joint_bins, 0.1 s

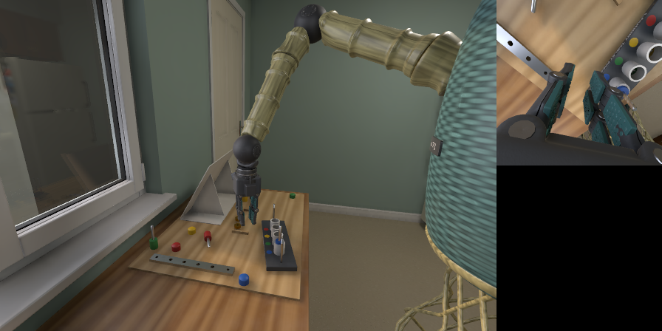R joints 117 21 29 114 -79 -35 -57, 634 -130 168, -1 0 -100, -77 -64 0, 25. Torso joints 823. Base. Camera 331 539 563, 39 -88 -28, -91 -41 1

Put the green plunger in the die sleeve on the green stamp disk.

122 128 134 116 136 121 106 57 128 128 128 128
